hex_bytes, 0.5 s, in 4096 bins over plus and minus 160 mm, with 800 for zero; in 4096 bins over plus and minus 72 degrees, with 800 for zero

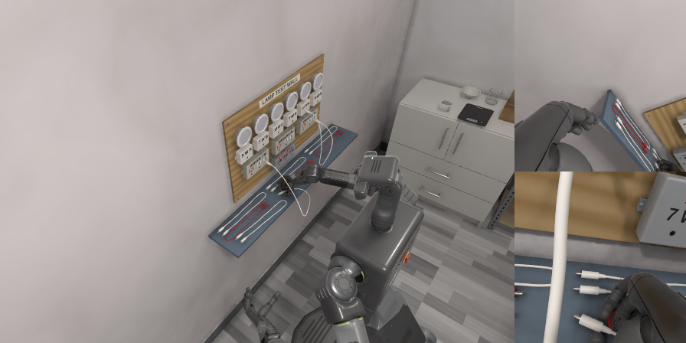R 63 1273 1209, -37 90 -22, -52 -1 85, 8, tips 19 31 106, 18 64 107, 7 44 74, -10 40 66, -21 39 59. L -39 1140 606, 31 6 95, 90 -32 -28, 96, tips 15 12 123, 21 -106 124, 4 -106 125, -13 -107 122, -28 -104 102. Base. Camera 2149, -3 68 73, 100 5 0

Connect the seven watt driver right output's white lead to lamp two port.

864803832800800800E72800800800800800800800800800800800800800800800801804806800800800000800800800800800800800800800800800800800800800800800800
